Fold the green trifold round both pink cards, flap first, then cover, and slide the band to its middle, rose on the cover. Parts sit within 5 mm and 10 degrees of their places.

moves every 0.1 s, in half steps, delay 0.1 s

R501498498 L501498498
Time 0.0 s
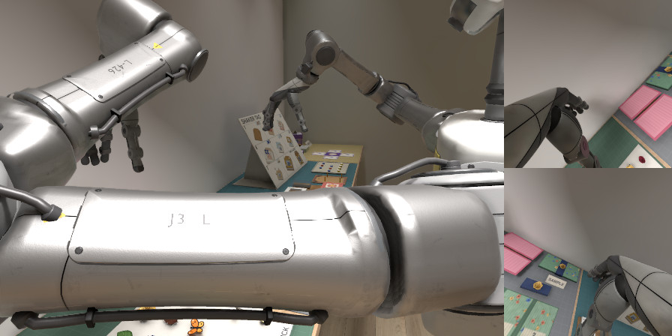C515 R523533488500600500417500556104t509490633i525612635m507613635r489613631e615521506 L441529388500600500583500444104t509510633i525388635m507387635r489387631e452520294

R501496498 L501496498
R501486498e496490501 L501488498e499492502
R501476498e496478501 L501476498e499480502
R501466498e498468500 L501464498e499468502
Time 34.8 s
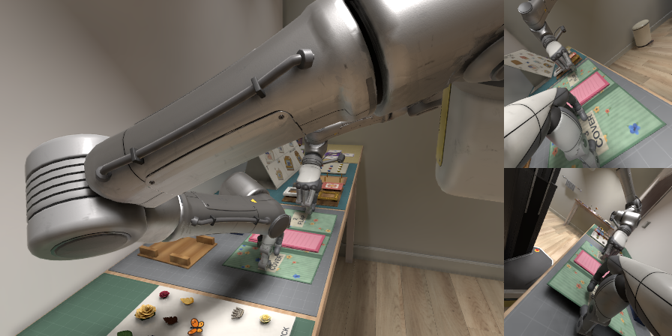C515 R542598480495599488461487409016t516527623i518570622m507548571r489545563e629515500 L509603423500600502460502408024t515477622i517421624m507453580r489457571e459525325

hold
Li500499501
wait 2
R498488492 Li499498501
R495474487
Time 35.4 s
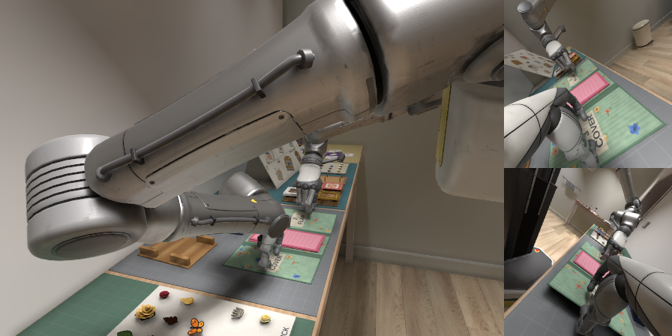C515 R542597480495599488461487409016t516527623i518570622m507548571r489545563e629515500 L509603423500600502460502408024t515477622i517422624m507453580r489457571e459525325

R492464481
R491458478e497478507
R487456472e496476507
R486458466498500500500i500500501r500500501
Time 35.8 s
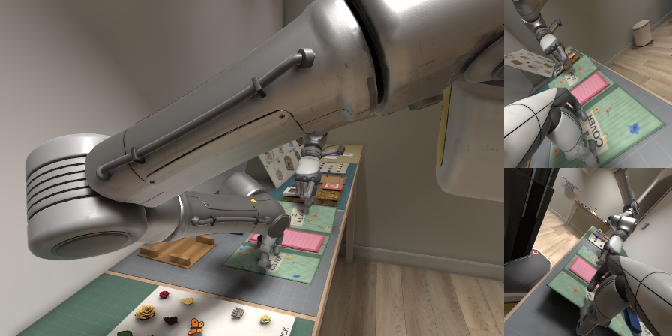C515 R540590477495599488461487409017t515525623i518570622m507548571r489545563e629511501 L509603423500600502460502408024t515477622i517422624m507453580r489457571e459525325

R485462460 Li499498500
R482468457
R482474457
R481480455t501506499i500499499
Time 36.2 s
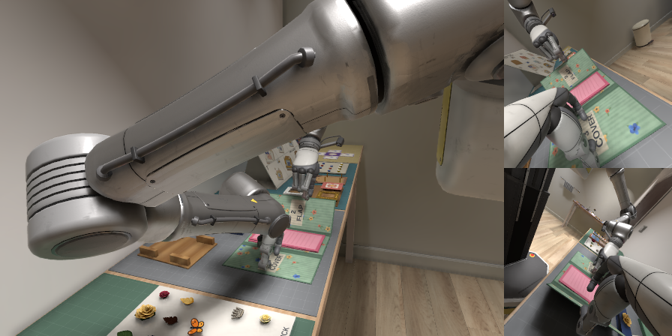C515 R537582470495599488461487409016t516527622i518570623m507548571r489545563e629507502 L509603423500600502460502408024t515477622i517421623m507453580r489457571e459525325

R481486453t500505500m500500501
R481492453 Lt500500502
R483502453496506501500t500502501i500499500
R482514451492510500500t500501501
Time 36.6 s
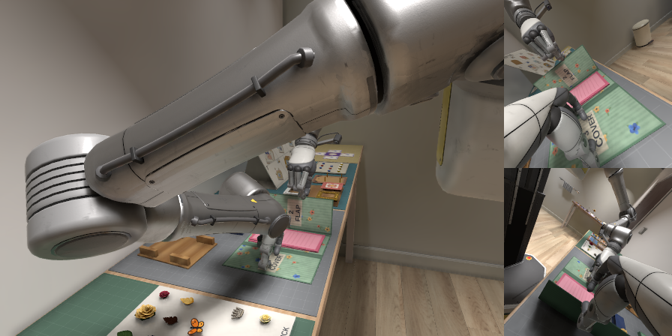C515 R533579461495599488461486409010t517532621i518569622m507548572r489545563e626508503 L509603423500600502460502408024t515477622i517420623m507453580r489457571e459524325

R478518450488518501500t500499501i500502502m500500507r500499506 Lt500501502i500500501
R478520450488524501500t500498501e496528493
R478522450488530503500m500500506r500499506e502528491
R478524452488532501500r500499503
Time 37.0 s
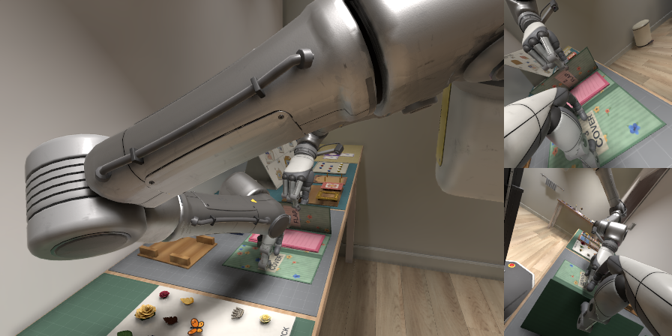C515 R529583451493598481448480417012t516531622i518570624m507548578r489544569e624514501 L509603423500600502460502408024t515477622i517421624m507453580r489457571e459525325

R482528457488536501500m500499501
R485532464490536500500m500499501
R489534472490536500500
R493532477491538498500
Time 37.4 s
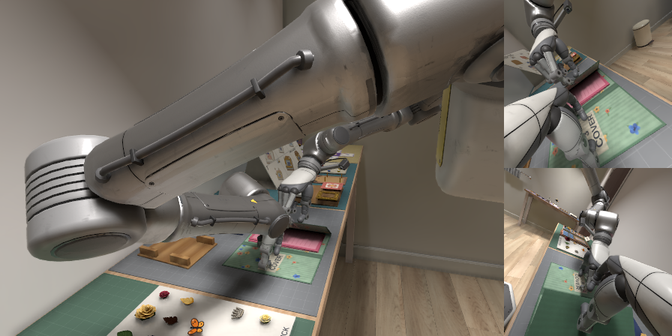C515 R525590443488596475429474435012t516530622i518571624m507547580r489543571e626521498 L509603423500600502461502408024t515477622i517421624m507453580r489457571e459525325

R496528484491538498500
R498526490493538497500
R502522500495538495500 Lt500501502
R503518505495538495500i499501500
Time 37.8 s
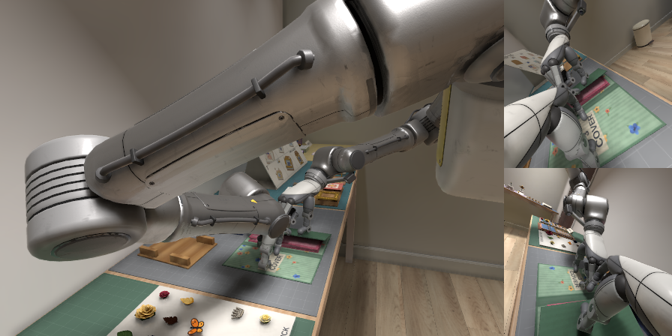C515 R524595440484595473415473455012t516530622i518570624m507547580r489543571e634535490 L509603423500600502461502408024t515477622i517421624m507453580r489457571e459525325

R505516511493538496500 Li499500500
R508512517493538496500 Li500500499
R511508522494538493500
R512508526494538491500
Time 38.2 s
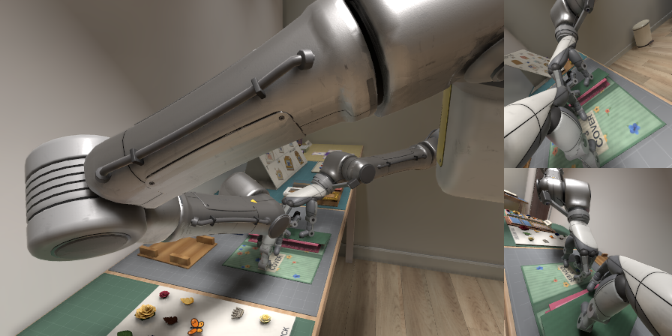C515 R525598442480594472404475485011t517531622i518571624m507547580r489543571e644548478 L509603423500600502461502408024t515477622i517421623m507453580r489457571e459525325

R513508528492538492500 Li500500501
R513506528492536494500
R513506528492536494500 Lt500502502
R513506528492536492500
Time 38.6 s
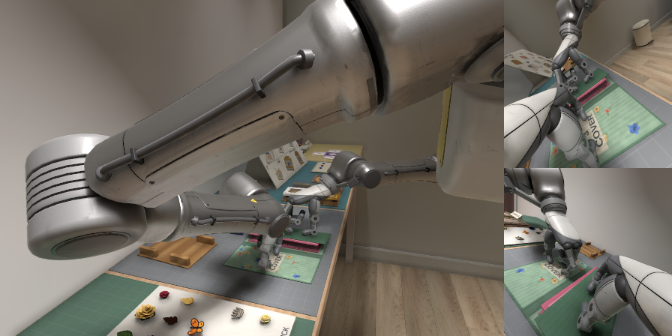C515 R527599448478593472403480512011t517532622i518571624m507547580r489543571e650556466 L509603423500600502460502408024t515477622i517421623m507453580r489457571e459525326

R512506526494532491500t500498501
R509504521497526495500
R507504511499516496500
hold
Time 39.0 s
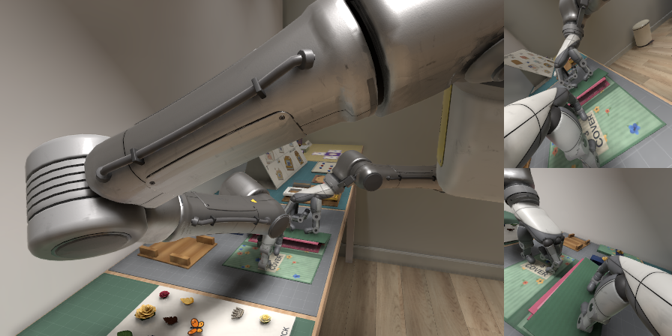C515 R529600453476593472407486533012t516531622i518571624m507547580r489543571e653562456 L509603423500600502461502408024t515477622i517421624m507453580r489457571e459525325

hold
R500500498500500500500
R500502498
R500506500499500496500t500498501
R500510500496500491500 L500510498
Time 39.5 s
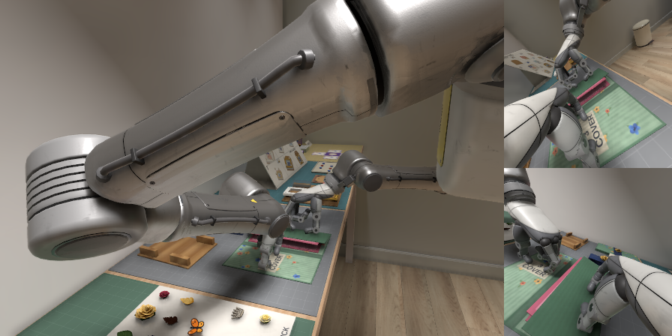C515 R529600453476593472407487535012t516531622i518571624m507547580r489543571e652562455 L509603423500600502461502408024t515477622i517421624m507453580r489457571e459525325

R500512500495500487500 L500502498
R498514500497500486500 L501492496t499502502
R500512500498500490500 L499486486503500497500
L498484474509500496500t500501500
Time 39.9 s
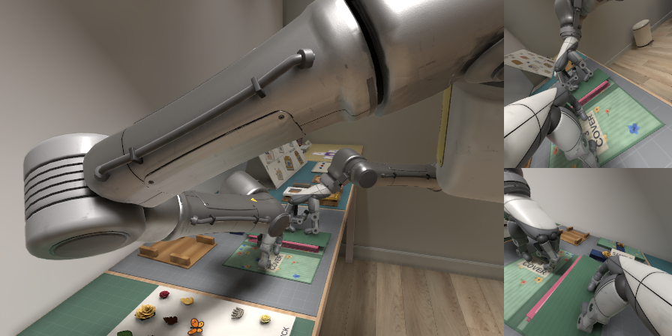C515 R529601453484594469407496535011t517531621i518570623m507547580r489543571e649562458 L509602422500600502461502408025t515478624i517421624m507453580r489457571e459524325

Rt499497502 L497488460513500495500t500499498
L497496451515500494500
L495504462511500495500
Rt499497503i500501501 L497510478507500496500
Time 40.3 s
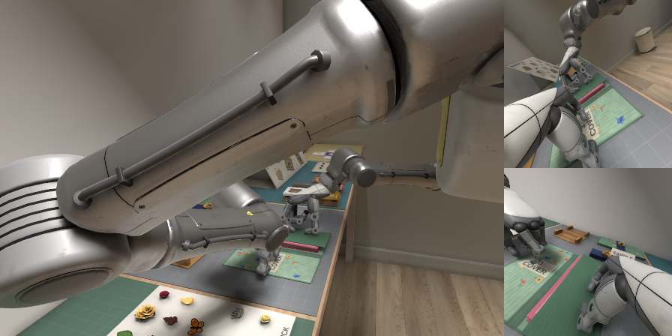C515 R529601453485594469406497535011t517531621i518570623m507547580r489543571e649562459 L508600414504599511461512409025t515478622i517421624m507453580r489457571e459527312

R502510501 L500512492
L501512498
L500508500
Rt499496503
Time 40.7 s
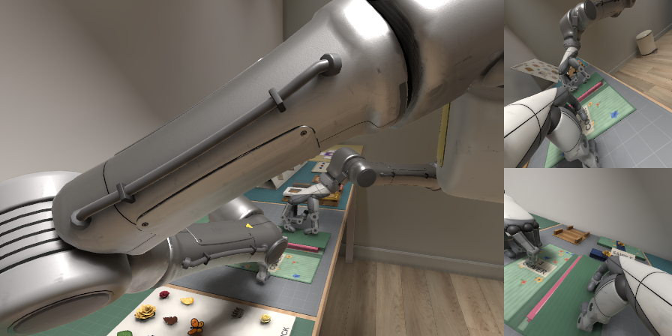C515 R529601453485594469406497535011t517532622i518571624m507547580r489543571e648562459 L508603413505599513461514409024t515477622i517421624m507453580r489457571e461529308

hold
Rt499495503
Ri499501500 Li500501500
L502500501t500497501i500505500
L503500503t501494501i501508500
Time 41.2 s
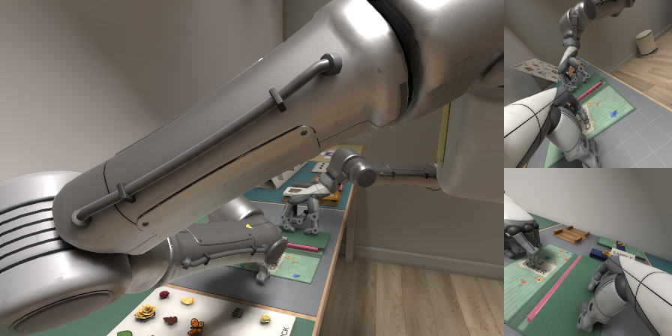C515 R529601453485594469406497535011t517532622i518571624m507547580r489543571e648562459 L508603413505599513461514409024t515477622i517421624m507453580r489457571e461529308

L503500505t501490501i501510500
Rt499495503 Lt502489500i501506500
Lt500500499i501506500
Rt499494503i500499500 L503502503t500498499i500502499
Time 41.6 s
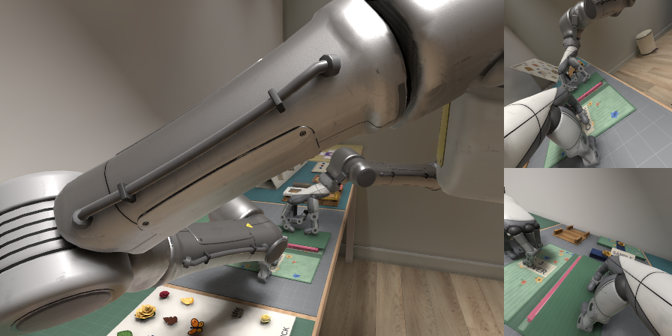C515 R529601453485594469406497535011t517531622i518572624m507547580r489543571e648562459 L508603413505599513461514409013t516471623i518431624m507453580r489457571e461529308

Lt500495498i500504498m500500498r500500498
Lm500500496r500500497
L502498501r500500497
Lm500500497r500500497
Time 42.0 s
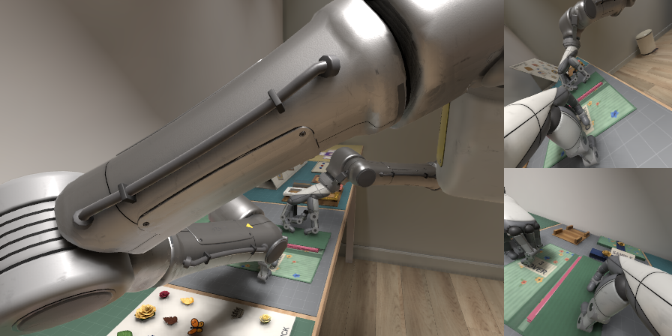C515 R529601453485594469406497535011t516531622i518571624m507547580r489543571e648562459 L508603413505599513461514409011t516471622i519435623m507453578r489457569e461529309

L502496501t500495499m500500497r500500497
Lm500500497r500500497
L504492501m500500497r500499497
L504490501m500500497e494486508
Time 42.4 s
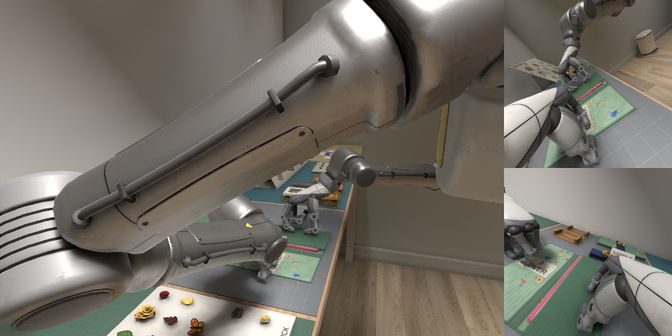C515 R529601454485594469406497535012t516531622i518571624m507547580r489543571e648562459 L507603413505599513461514409010t516470622i519436622m507453574r489456566e461529308

L503486503m500499498r500499498e492484510
L503482503r500499499e493486506
L503478503e493488506
L503478503e493486506
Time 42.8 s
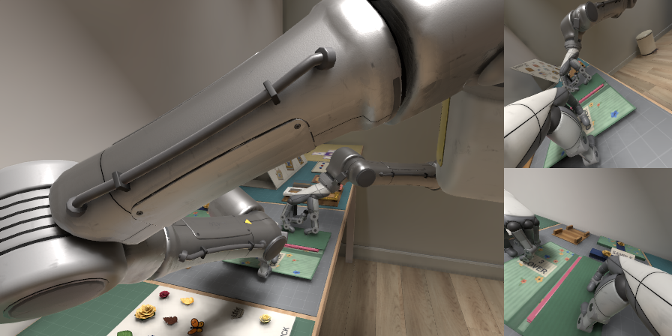C515 R529601454485594469406497535012t516531622i518571624m507547580r489543571e648561459 L508600413505599513461514409010t516470622i519436622m507452571r489455563e459527309

Rt499494503 L503482503e495490505
Lt500495499e499496502
Lt500495499
Lt500495499
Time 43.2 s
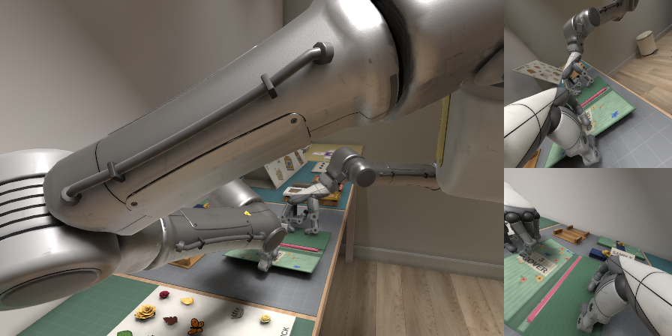C515 R529601454485594469406497535012t516531622i518571624m507547580r489543571e648561459 L508597414505599513461514409010t516470622i519436622m507452571r489455563e458525310

Rt499494502
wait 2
L503492503t500496499
L505482505t500496499
Rt499494503 L507470511t500496499
L510460516t500496499
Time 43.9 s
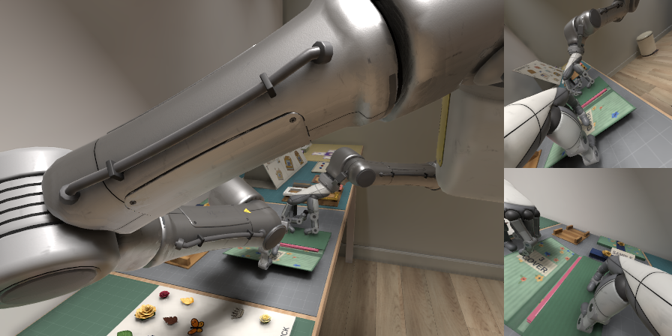C515 R529601454485594469406497535012t516530622i518571624m507547580r489543571e648561459 L508596414505599513461514409010t516470622i519436622m507452571r489455563e458524310

L511456520t500497500i500501500
L511458522t500497500i500502500
L512460526t500499501i500500501m500501509r500502509
L515464529t500501501i500498501
